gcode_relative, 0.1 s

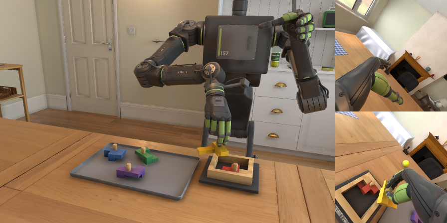R 516 -23 894, 6 1 -100, 96 26 6, 6, tips 15 35 124, 24 55 125, 6 58 125, -10 43 56, -22 42 51. L 506 107 1238, 68 -71 -18, -73 -69 -2, 96, tips 15 12 123, 21 -106 124, 4 -106 125, -13 -107 122, -28 -104 102. Camera 1300 -6 1226, -93 -22 -30, -24 97 2

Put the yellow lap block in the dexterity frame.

T1 G91 G1 X-5.8 Y11.3 Z-0.8 A-0.7 B-0.3 C-4.0 S0.0
